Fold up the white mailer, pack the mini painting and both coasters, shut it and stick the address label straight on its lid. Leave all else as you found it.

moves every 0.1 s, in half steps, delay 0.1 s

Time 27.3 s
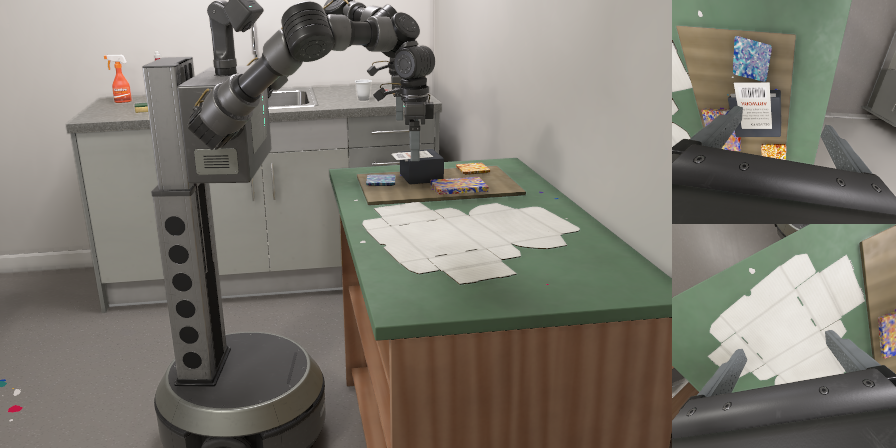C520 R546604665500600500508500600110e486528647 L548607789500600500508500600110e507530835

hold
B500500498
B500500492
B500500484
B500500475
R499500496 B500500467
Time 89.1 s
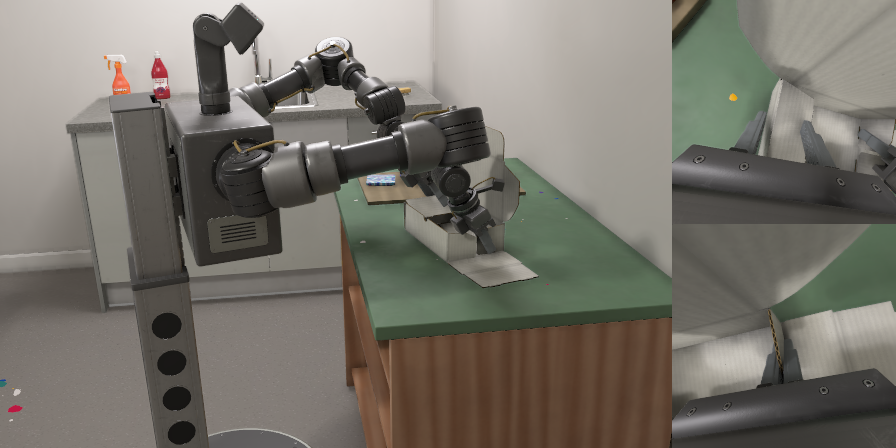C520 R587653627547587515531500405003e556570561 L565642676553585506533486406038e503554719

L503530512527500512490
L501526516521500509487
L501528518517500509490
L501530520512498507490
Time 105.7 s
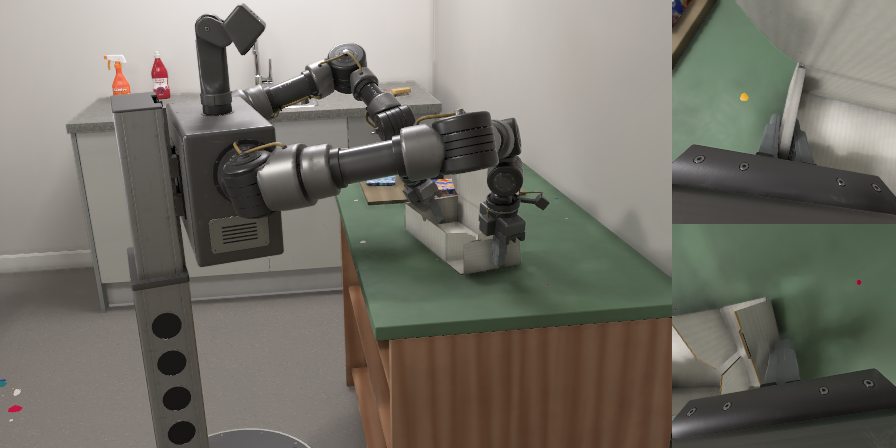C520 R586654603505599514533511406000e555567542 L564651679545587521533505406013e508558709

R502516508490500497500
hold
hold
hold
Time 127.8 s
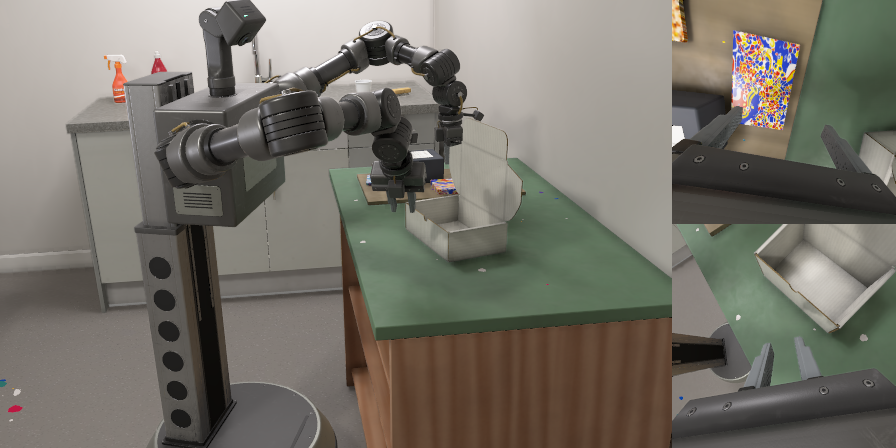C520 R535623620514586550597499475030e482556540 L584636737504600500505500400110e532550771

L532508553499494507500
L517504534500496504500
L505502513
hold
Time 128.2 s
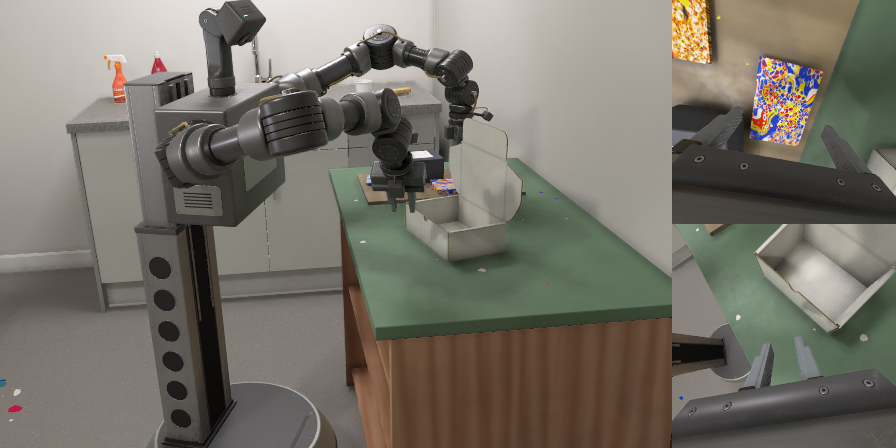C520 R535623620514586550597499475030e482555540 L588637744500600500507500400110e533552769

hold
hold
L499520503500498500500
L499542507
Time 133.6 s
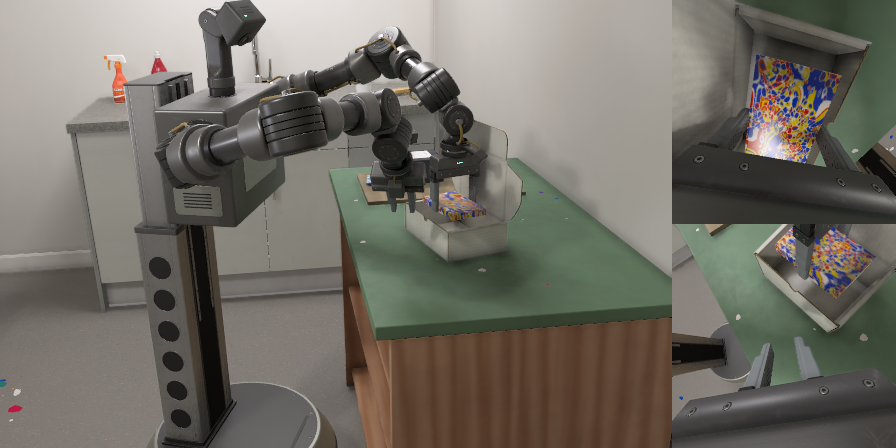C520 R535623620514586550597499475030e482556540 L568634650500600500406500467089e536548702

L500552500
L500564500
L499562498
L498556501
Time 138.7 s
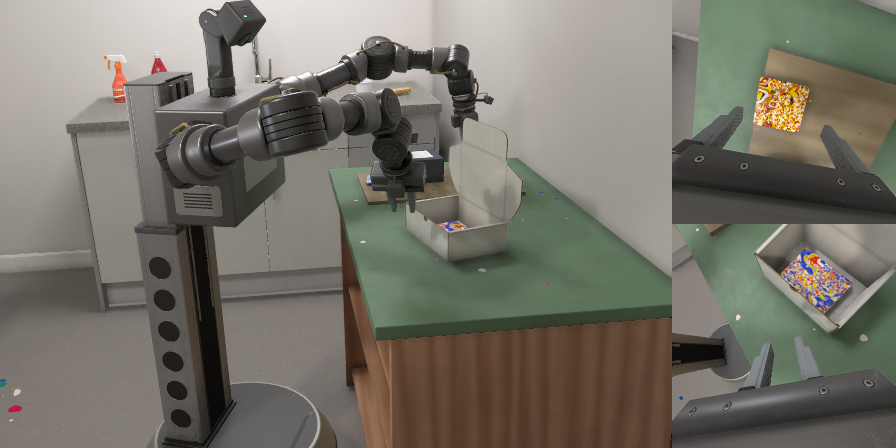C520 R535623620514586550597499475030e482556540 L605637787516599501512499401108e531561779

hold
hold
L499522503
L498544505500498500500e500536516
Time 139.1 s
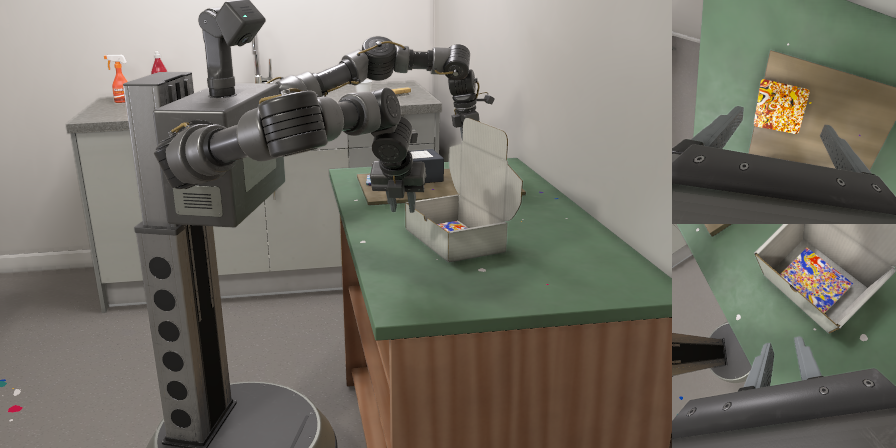C520 R535623620514586550597499475030e482556540 L605636787517599502511500401108e531561779

L497556506e501546518
L498554505
L499548503
L501536497
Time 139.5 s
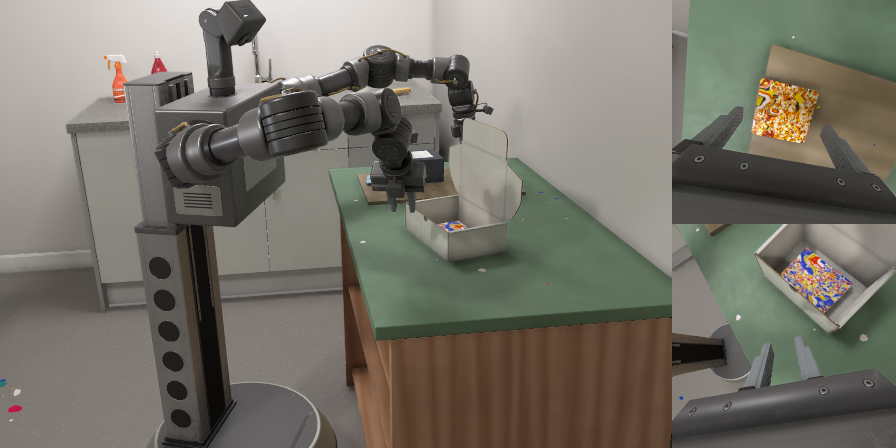C520 R535623620514586550597499475030e482556540 L604647788517599502512500401108e532569782

L501522497
L500514500
hold
hold
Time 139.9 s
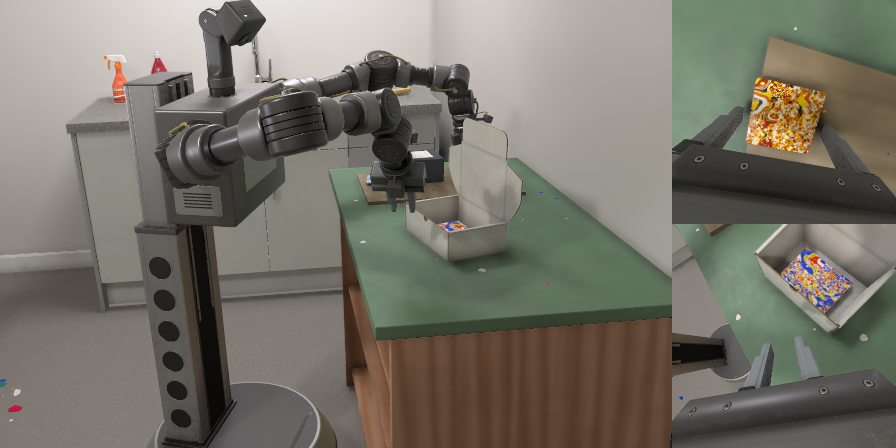C520 R535623620514586550597499475030e482556540 L604652788517599502512500401108e532571782

L499498498500500500474
hold
hold
hold
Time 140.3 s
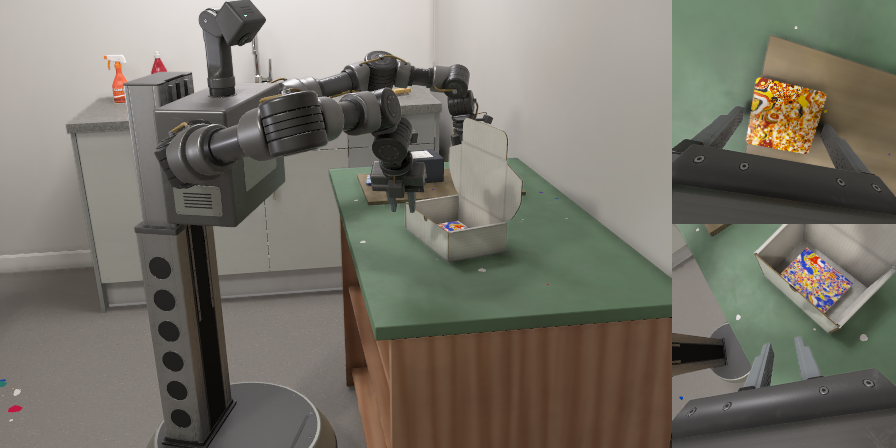C520 R535623620514586550597499475030e482556540 L604652788517599502512500401100e532571782

hold
L500500500500500500492
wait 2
L500494500
L500486500
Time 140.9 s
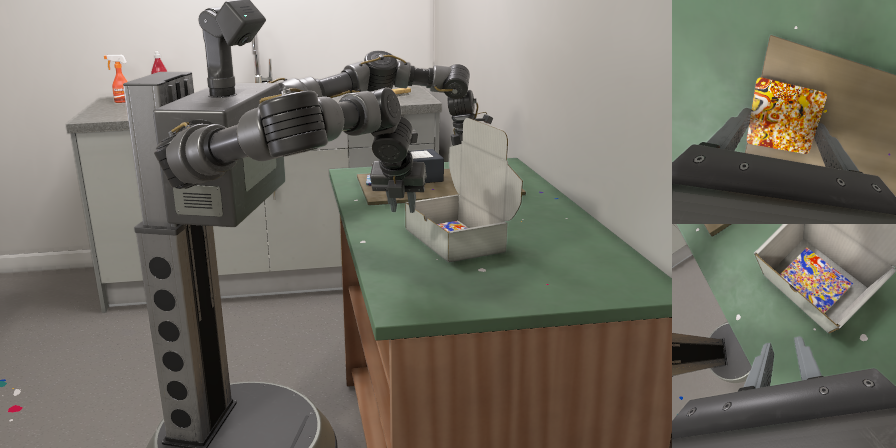C520 R535623620514586550597499475030e482556540 L604652788517599502512500401087e532571782

L500470500
L499458494
L493454467502506499500
L487458436502512499500
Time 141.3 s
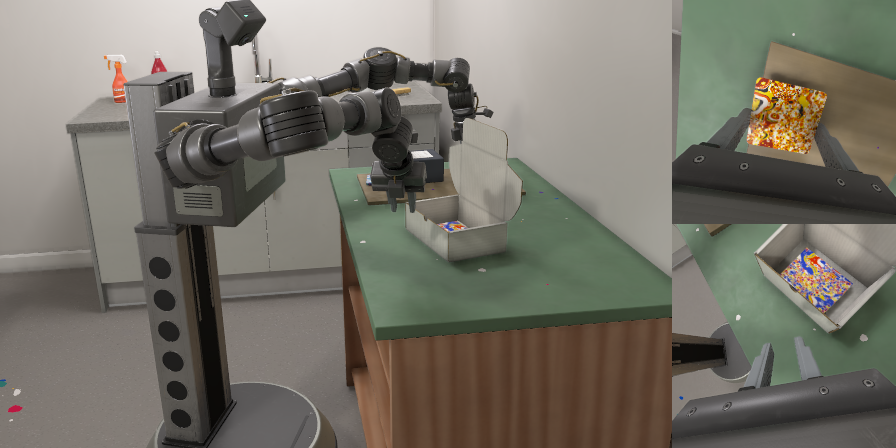C520 R535623620514586550597499475030e482556540 L604645785517599502511500401087e531567782

L480464410500516500500
L473468394498520501500
L465472384498522501500
L459474377498524501500
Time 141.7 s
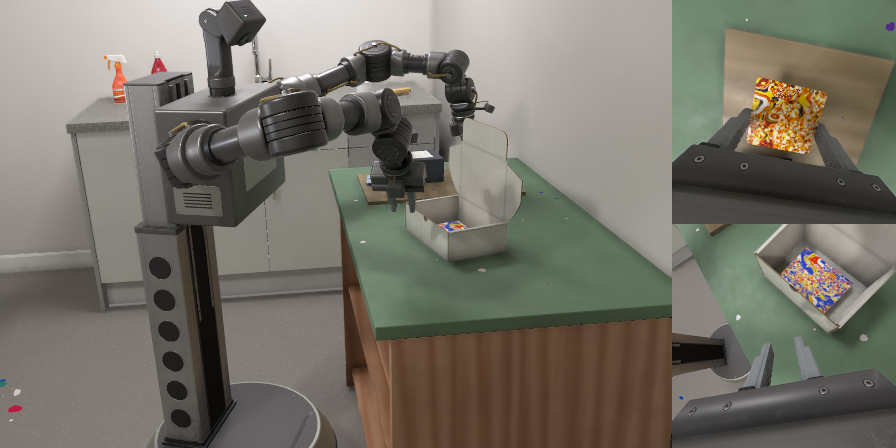C520 R535623620514586550597499475030e482556540 L599638765517598500498500400087e529562783

L448476378498526501500e498476492
L439478378498530501500e496466489
L428482387500530500500e493468492
L418484394500532500500e496478493
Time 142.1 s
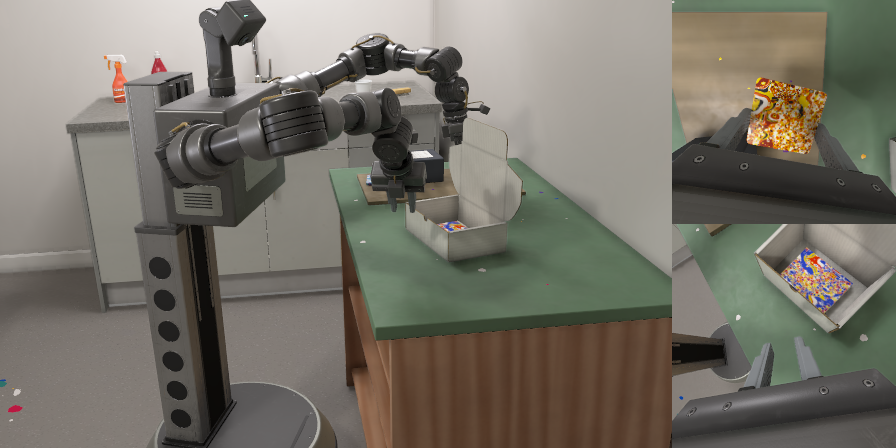C520 R535623620514586550597499475030e482555540 L587634741517598497479501402087e528556781

L411486403498532501500e495482496
L407486408499534503500e497478490
L406488410499534503500e497464479
L408490409499536503500e501460469
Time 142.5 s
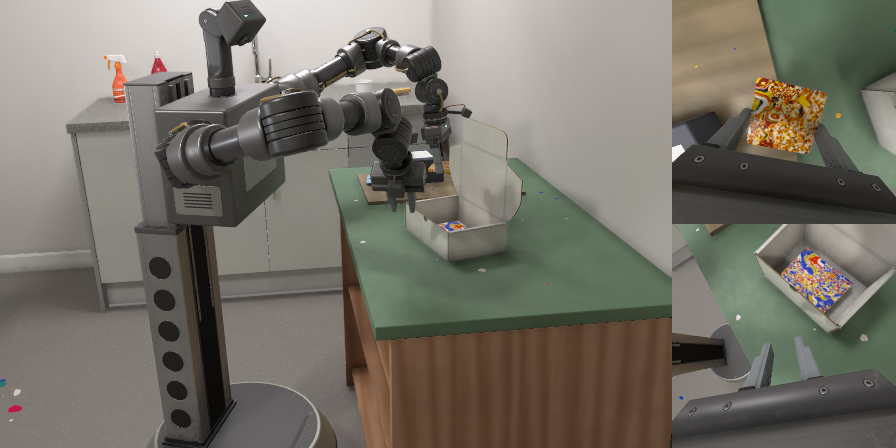C520 R535623620514586550597499475030e482556540 L569631722516598493456501410087e528551779

L417492409499536503500e508466461
L427492406499536503500e517474449
L442494397498538501500e524478432
L458496388498538501500e529480417
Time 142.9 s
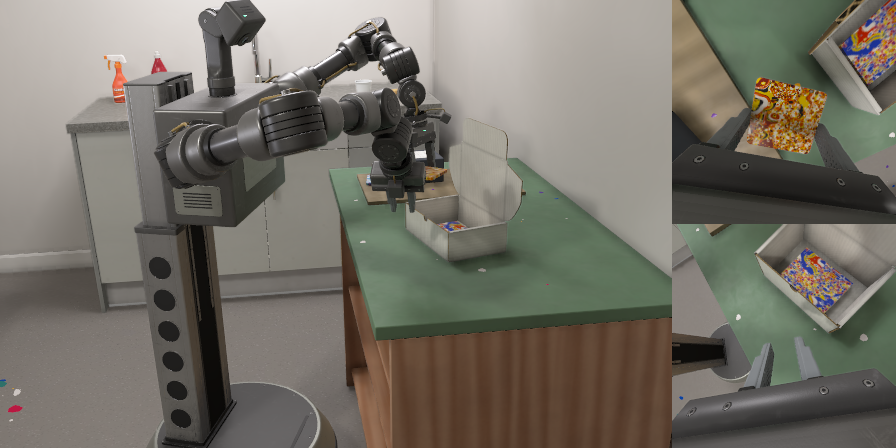C520 R535623620514586550597499475030e482555540 L554630703514598489435501424087e531545768

L481498380498538501500e531486400
L501498378500538500500e534500396
L521500378500538500500
L536502379498536501500
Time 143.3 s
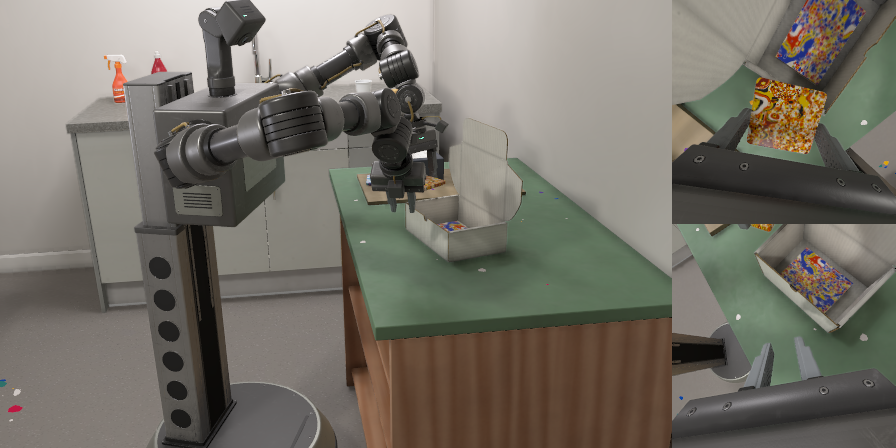C520 R535623620514586550597499475030e482556540 L553629679510599486417500444087e537544747

L548502384498532501500
L552504393499528498500
L555508410499524498500
L551510428499520498500
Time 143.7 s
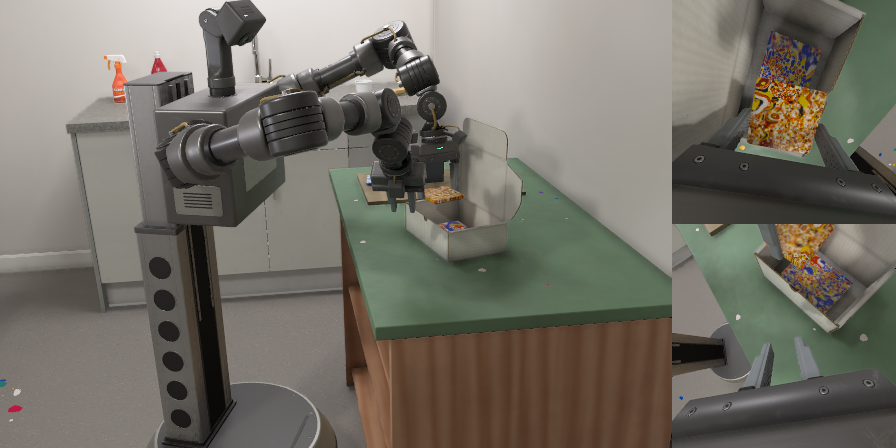C520 R535623620514586550597499475030e482555540 L563631657506599484407500462087e540547726

L534514458499512498500
L514516488
L504512503
hold
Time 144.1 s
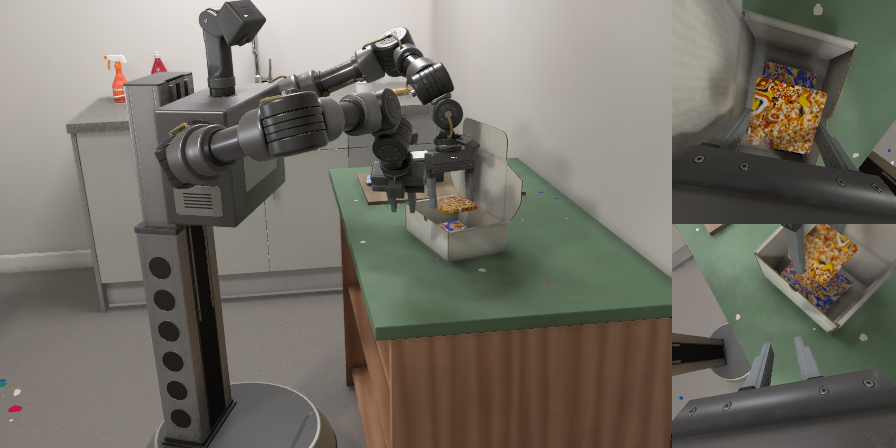C520 R535623620514586550597499475030e482555540 L568634652506599484406500467087e541550719

hold
hold
L500520500
L498540501
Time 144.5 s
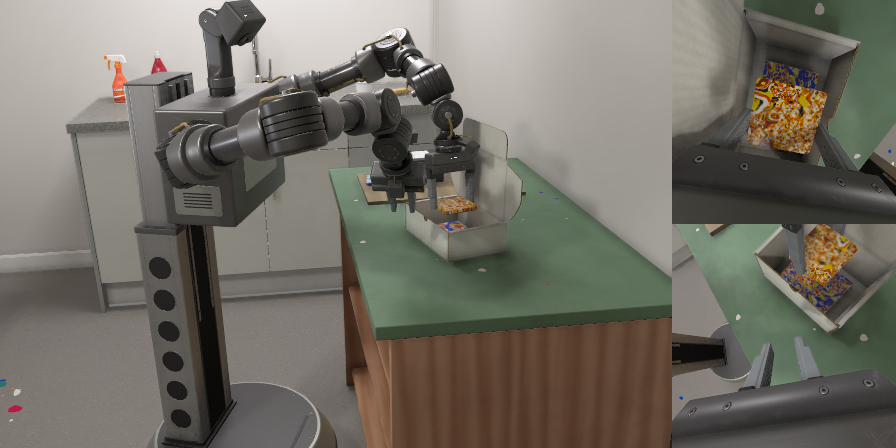C520 R535623620514586550597499475030e482555540 L568635652506598484406500467087e541550719

L498558501
L500558500
L500554500
L498540501
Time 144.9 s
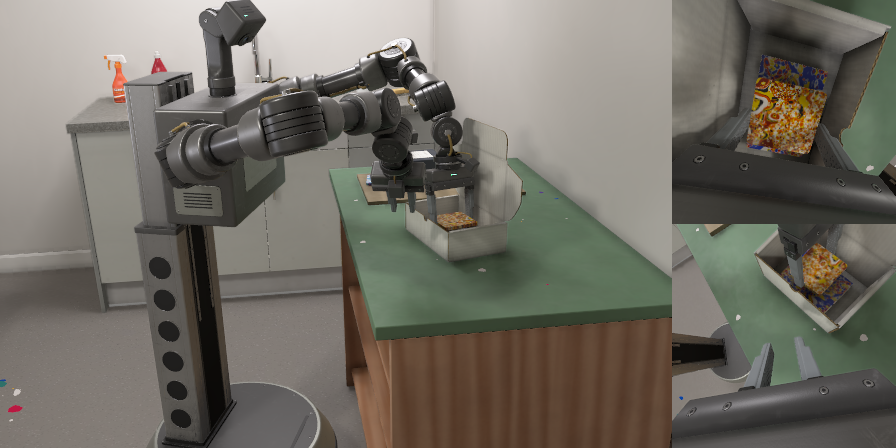C520 R535623620514586550597499475030e482555540 L568646652506599484406500467087e543558718

L498524501
L498512501500500500510
L500504500500500500509
hold
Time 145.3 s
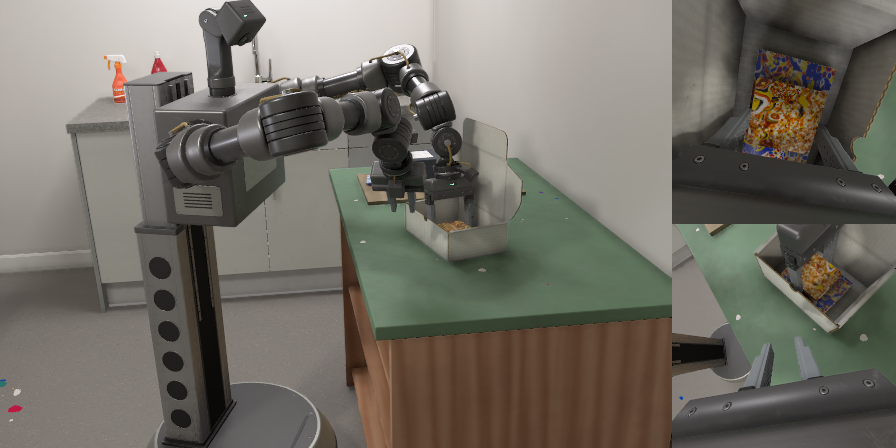C520 R535623620514586550597499475030e482555540 L567650652506599484406500467094e544560718

hold
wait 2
L500484500
L500464500
L500434500e484450504
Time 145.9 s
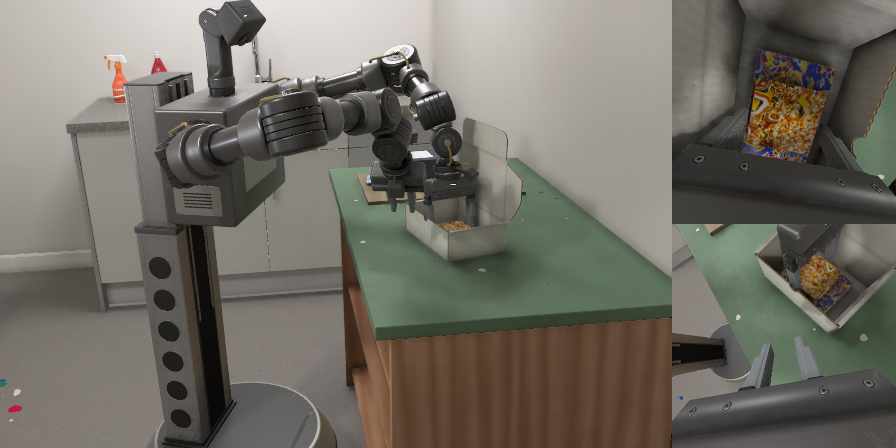C520 R535623620514586550597499475030e482555540 L568648652506599484406500467096e544558719

L495414503500498500507e480440509
L476414514500490500500
L452430529500482500514
L437446540500474500500
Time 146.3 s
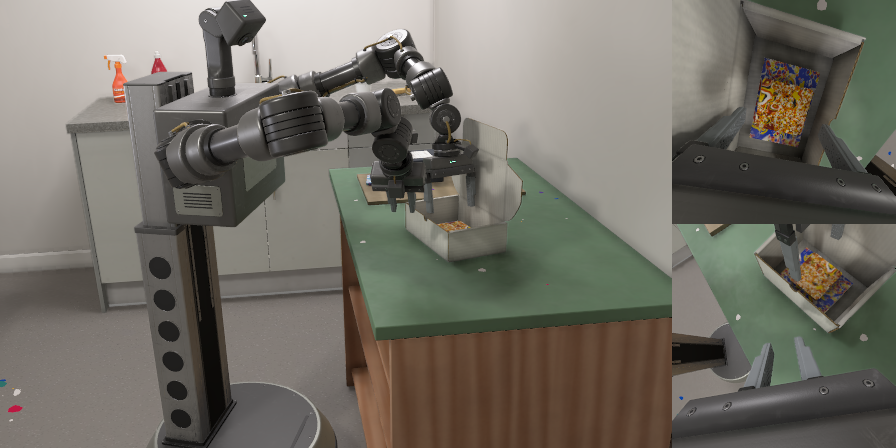C520 R535623620514586550597499475030e482556540 L564633653507598484407500463109e540547723

L431456541500472500500
L433466540501472502500
L442476535501474502500
L463488520501484502500
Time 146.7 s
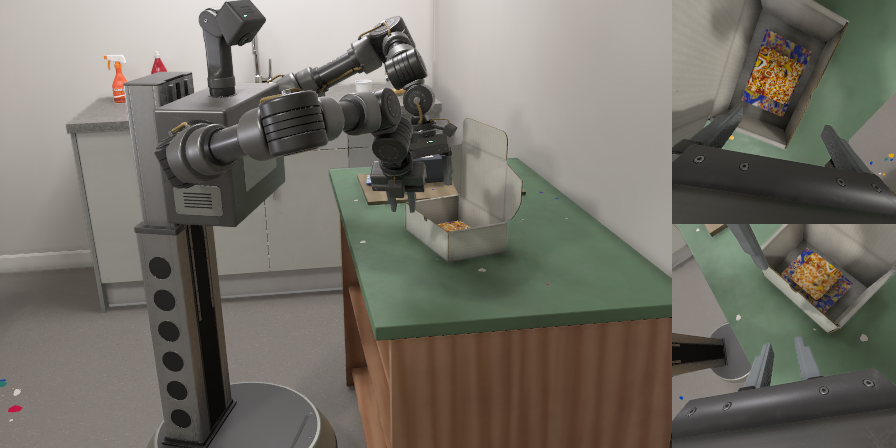C520 R535623620514586550597499475030e482556540 L551624662510598485416500446110e537542732

L484496509
hold
hold
hold
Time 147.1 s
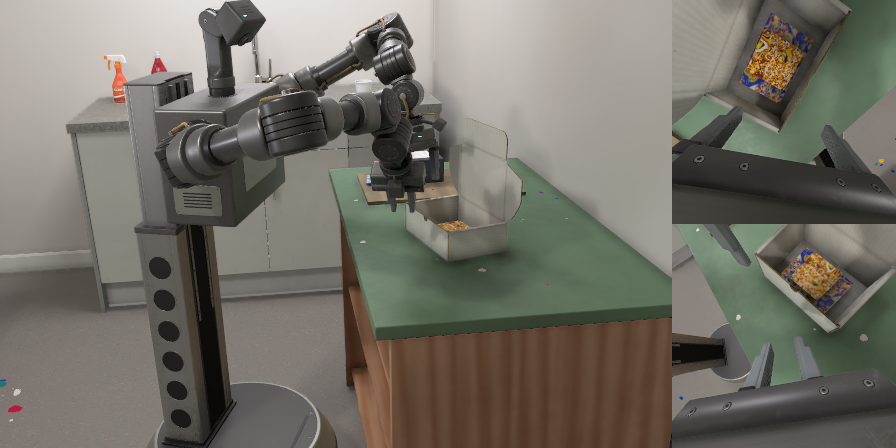C520 R535623620514586550597499475030e482556540 L548623663510598486418500442110e537541733

B500500498
B500500493
B500500484
B500500474
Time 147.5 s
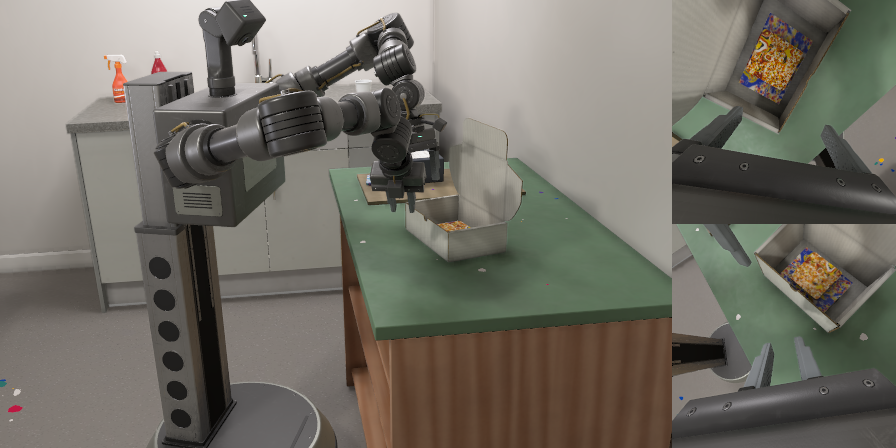C520 R534623618515586549596499473030e480555538 L548623661510599486417500444110e538541731

R498500497 B500500465
L500498496 B500500457
B500500450
R499500498 B500500443
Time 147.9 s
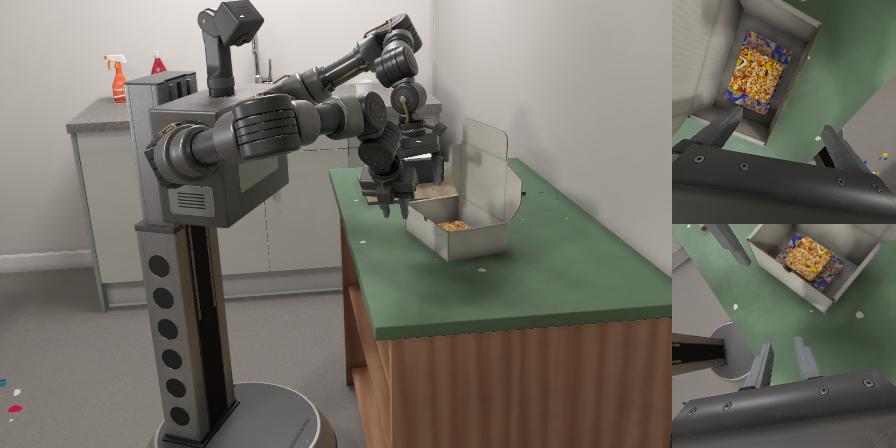C520 R528623607520586548593499464030e464556532 L546623648508599485412500452110e544541717

B500500435
L499500498 B500500429
B500500424
B500500421
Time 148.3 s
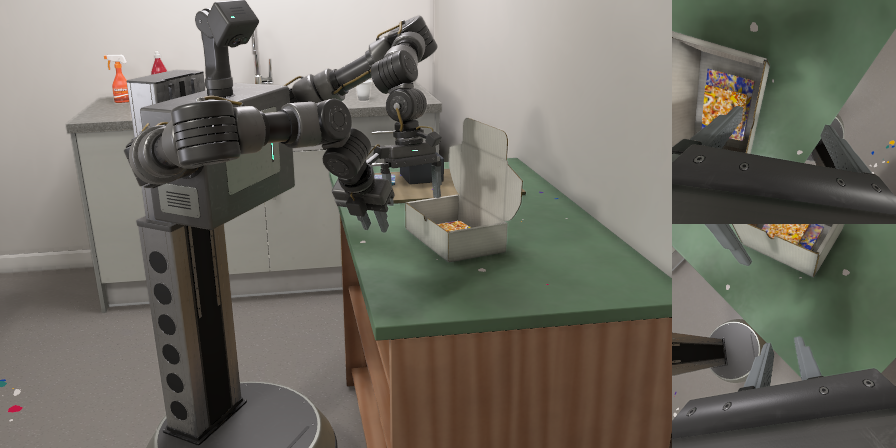C520 R512623585530586542583499445030e436556526 L538623622505599484404500472110e550541691

B500500417
R497498500 B500500415
B500500413
B500500411
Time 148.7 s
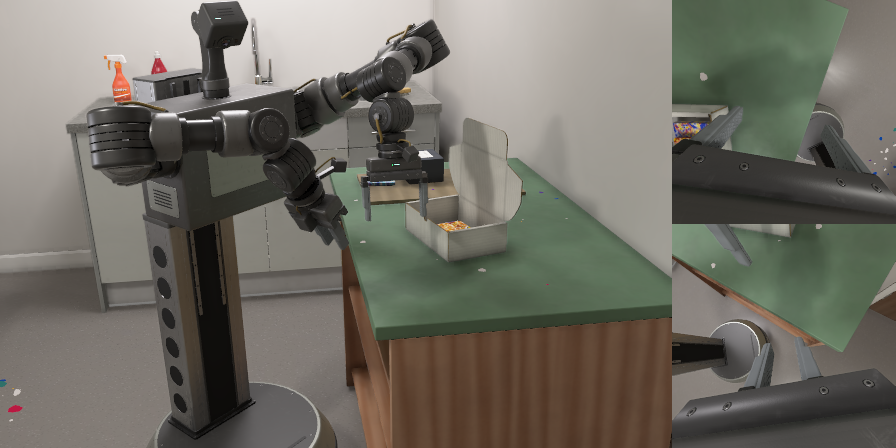C520 R492623568538586535570499429030e400556527 L525623598501599483400500492110e551541660

B500500412
R500500500 B500500414
L499500502 B500500415
B500500419
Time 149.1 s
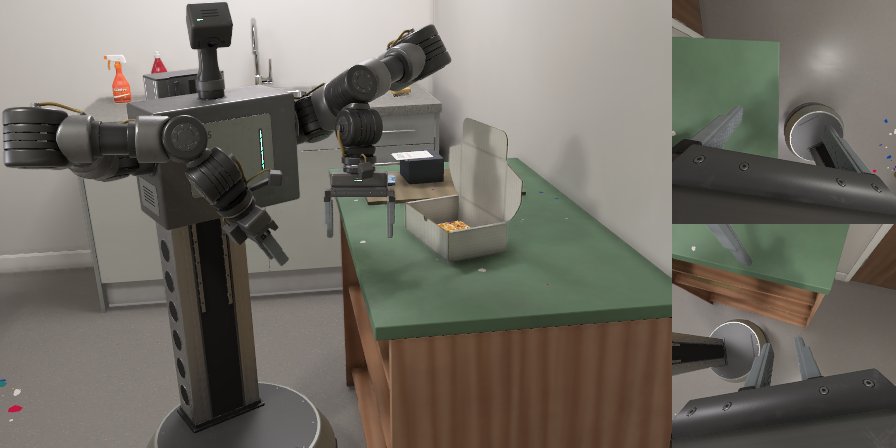C520 R463623553545586525550499414030e365556536 L504623575497599483402500517110e544541628

B500500423
B500500427
B500500433
B500500440
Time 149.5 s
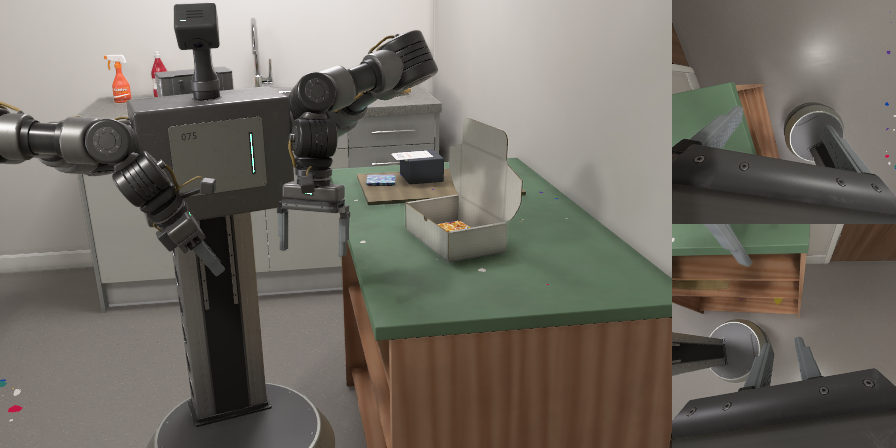C520 R437623547550586515530499405030e338556551 L481623559494599484408500538110e532541603

L502498502 B500500447
R504500502 B500500455
B500500462
L502500500 B500500472
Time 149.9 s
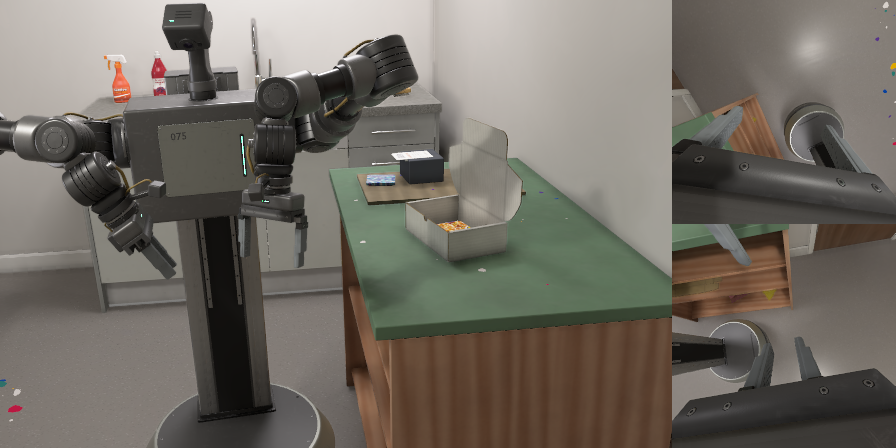C520 R419623546551586507516499401030e323556563 L464623551491599485414500551110e522541589

R502498500 B500500480
L504500502 B500500490
R504500499
hold
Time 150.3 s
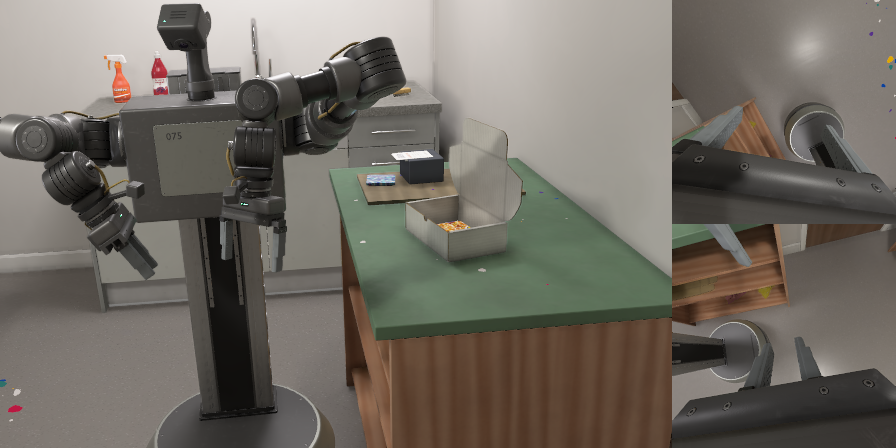C520 R412623546552586505511499401030e319556566 L458623550491599486417500555110e519541585

hold
L500500500
hold
hold
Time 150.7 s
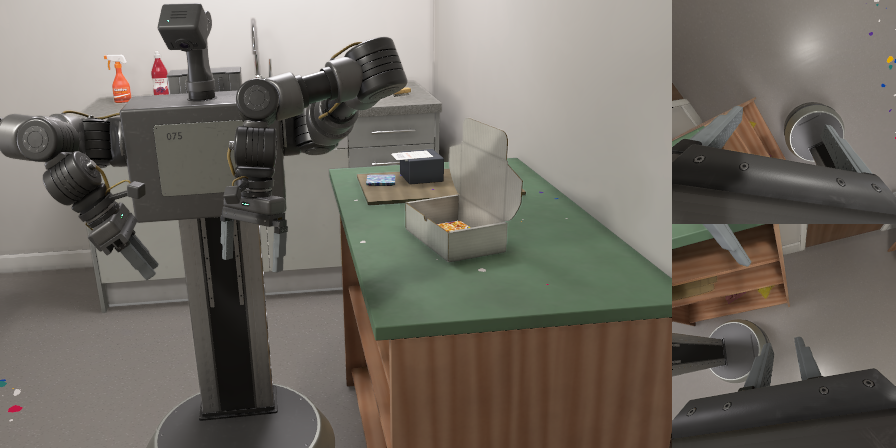C520 R413623546551586505511499401030e319556566 L458623550491599486417500555110e519541585

hold
hold
B507500500
B518500500
B532500500
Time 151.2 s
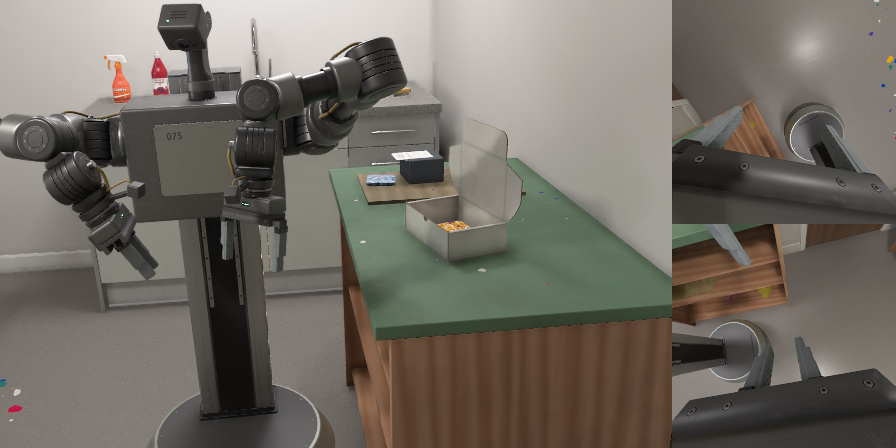C520 R413623545551586504511498401030e319556563 L458623549491598485417500555110e520541582

B543500500
B553500500
B561500501
B567500501
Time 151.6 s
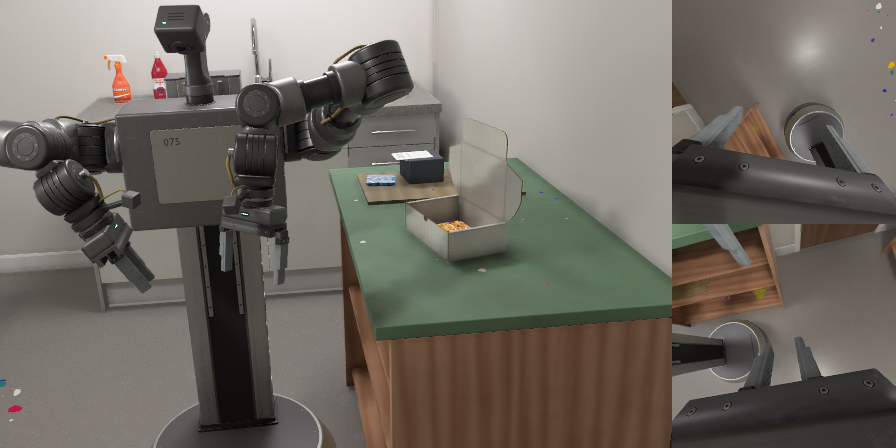C520 R415623526551586505511498401030e322556543 L461623530491599486417500555110e522541562

B568500501
B568500500
B563500500
B557500500
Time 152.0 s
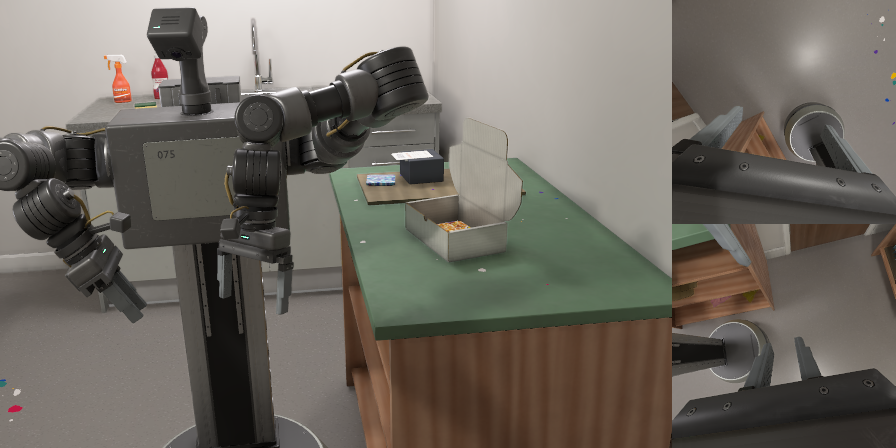C520 R419624495551586505512499401030e325556516 L464623499491599486416500555110e525541535

B548500501
B537500501
B525500500
B512500500
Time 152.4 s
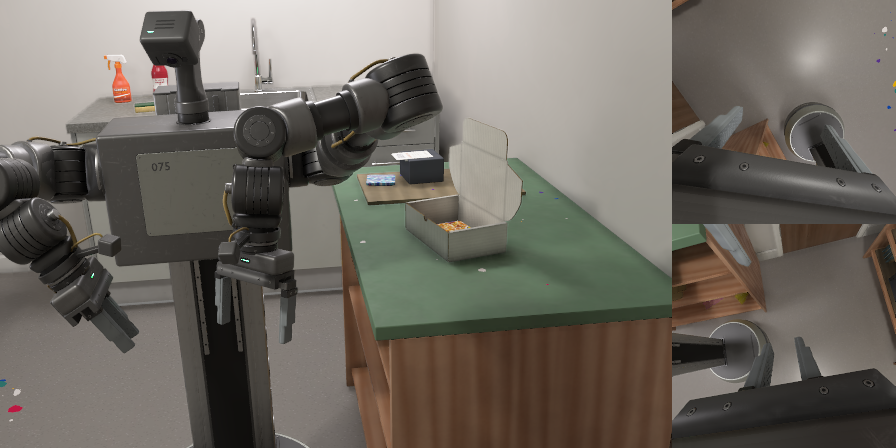C520 R421624480551586505512499401030e327556499 L466623484491599486416500555110e527541519

B503500503
B499500508
B499500515
B499500521
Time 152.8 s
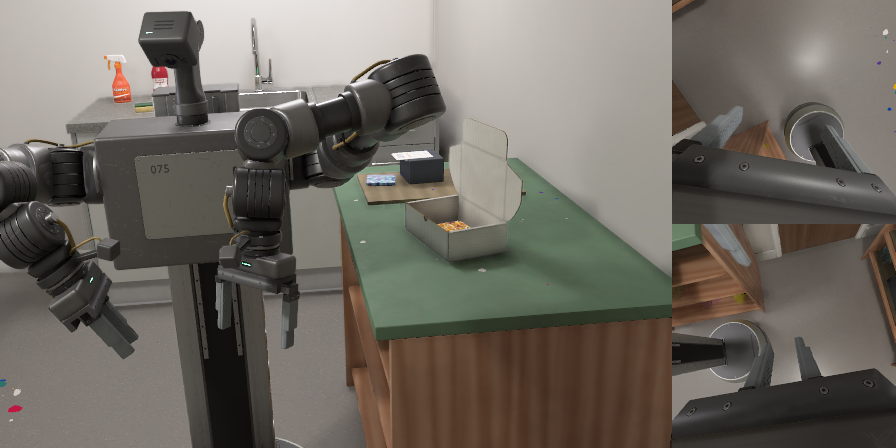C520 R422623479551586505513498401030e329556497 L468623484491599485416500554110e529541520

L504502498 B500500528
R502500500 B500500534
R502498502 B500500540
B500500545
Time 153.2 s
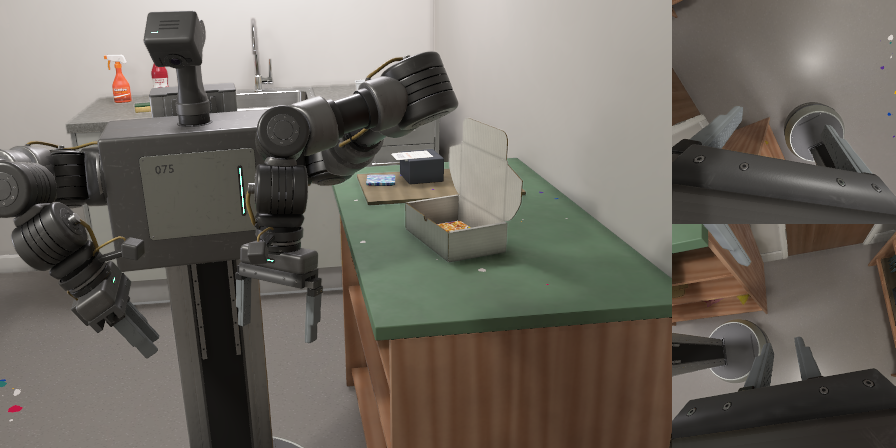C520 R433624479551586510521499402030e340556488 L478623487492599485411500547110e536541530

B500500552
L502500500 B500500557
R502500500 B500500563
B500500566
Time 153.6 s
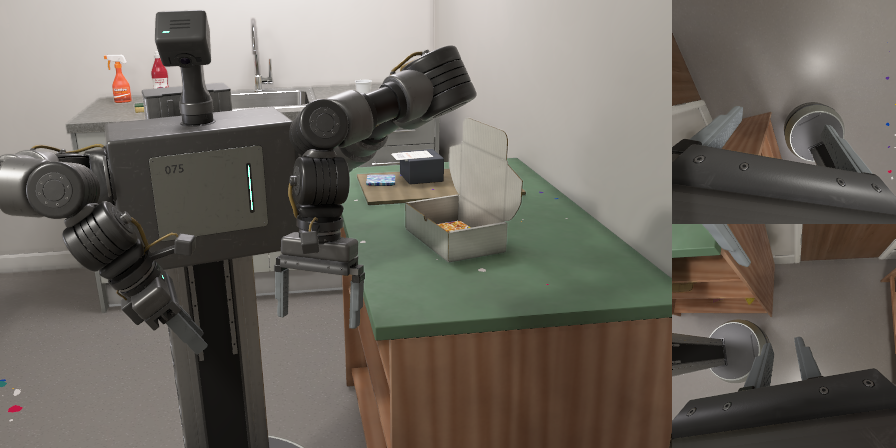C520 R455624481548586518538499407030e359556476 L498623498495599484405500531110e547541548

R502500502 B500500570
B500500574
B500500579
L501500502 B500500583
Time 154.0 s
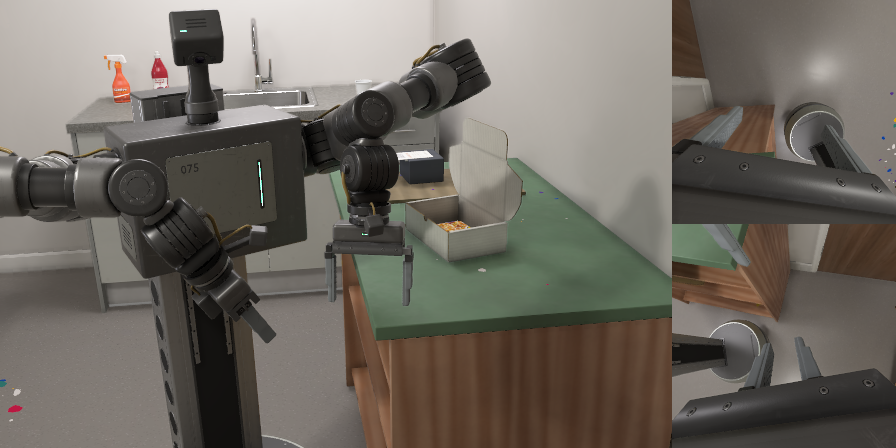C520 R477624488544586527554499416030e388556464 L516623512498599483401500513110e556541575

B500500583
B500500587
B500500589
B500500589
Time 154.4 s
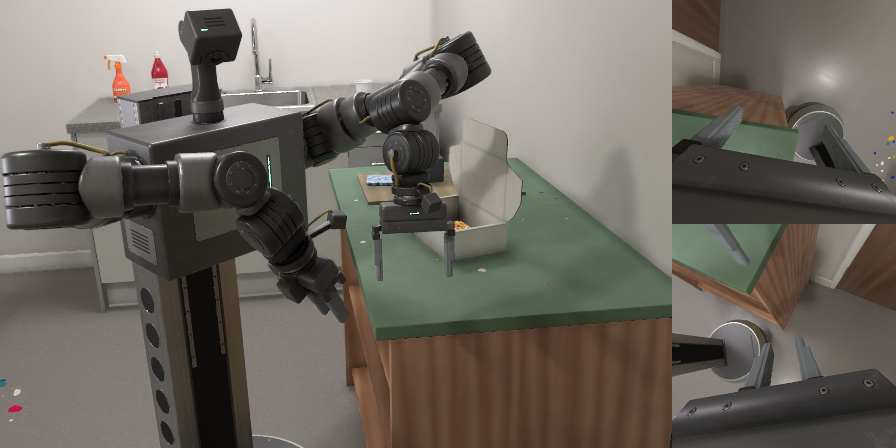C520 R504624504536586537573499431030e423556459 L536623536502599483401500489110e560541607

B500500592
B500500590
B500500591
B500500590
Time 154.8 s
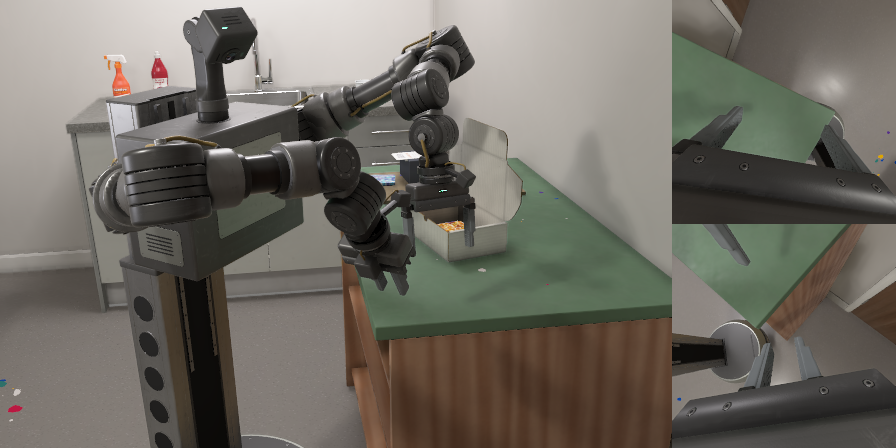C520 R527624527526586545588499452030e461556463 L550623566506599484407500464110e555541641

B500500590
B500500589
B500500584
B500500583
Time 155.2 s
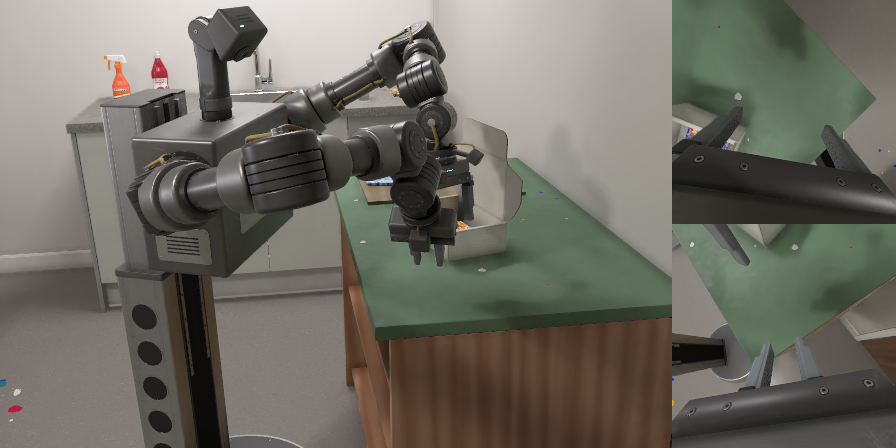C520 R544624554514586550597499476030e496556475 L556623598510599486419500441110e542541671

B500500580
B500500579
L500500500 B500500573
B500500570
